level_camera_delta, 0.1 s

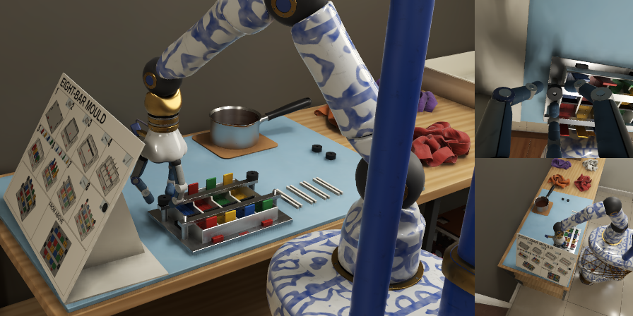R -123 624 1179, 0 100 1, 97 0 24, 39, tips 0 -28 146, 25 14 147, -23 14 147. Base. Camera 701, 2 41 91, 100 -4 0

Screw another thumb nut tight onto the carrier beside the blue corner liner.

R500500501500447499499t500501500i499500500m500500500 B500500500
